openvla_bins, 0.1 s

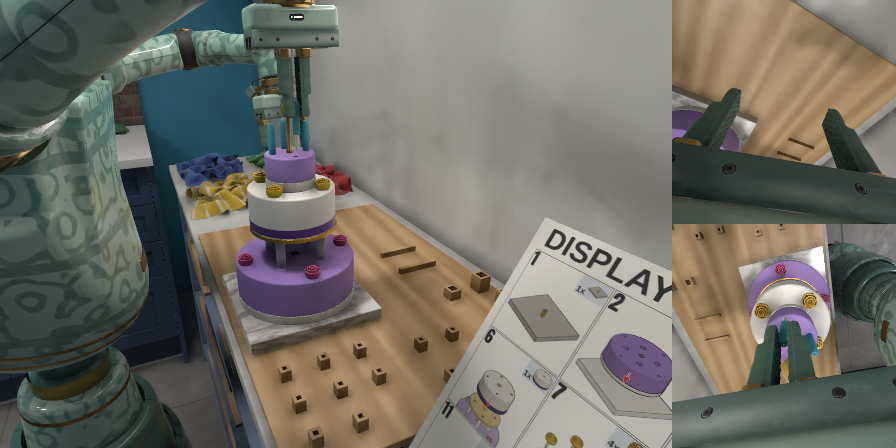R -53 -154 578, 3 94 34, -91 17 -37, 9. L -104 -157 947, 11 96 26, 79 -25 57, 80. Base. Camera 431, -1 -91 -40

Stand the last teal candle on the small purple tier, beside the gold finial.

127 128 131 128 128 128 0 128 128 128 128 128 128 186 128 128 128
